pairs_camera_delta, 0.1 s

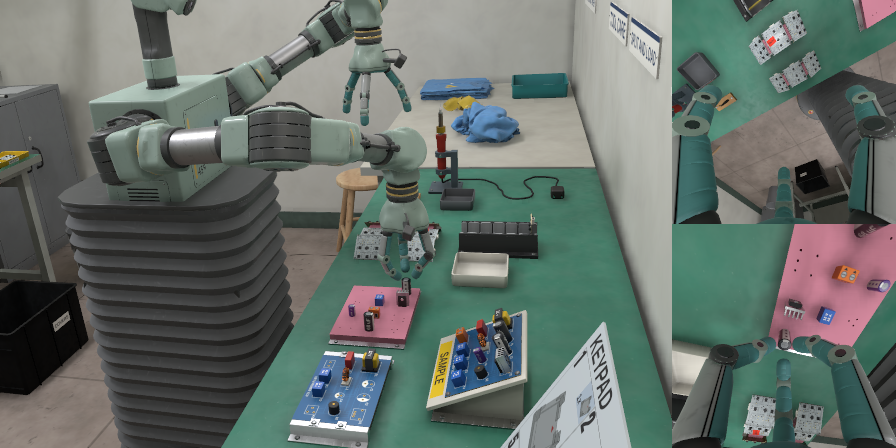R 135 89 1295, 8 93 37, -87 -12 48, 23, tips 0 -19 147, 17 10 147, -17 9 146. L 83 -255 1508, 8 93 37, -26 37 -89, 142, tips 0 82 147, 71 -41 147, -71 -41 147. Base. Camera 637, -8 -93 -37

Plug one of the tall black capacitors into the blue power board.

R: position x=+0 y=+3 z=+1 grip=+1 thumb thumb_x=+0 thumb_y=-1 thumb_z=+0 index index_x=+0 index_y=+0 index_z=+0 middle middle_x=-1 middle_y=+1 middle_z=+0 | L: position x=+0 y=+0 z=+0 rotation rx=+0.1 ry=+0.0 rz=+0.0 | base forward=+0 left=+0 turn_left=+0.0
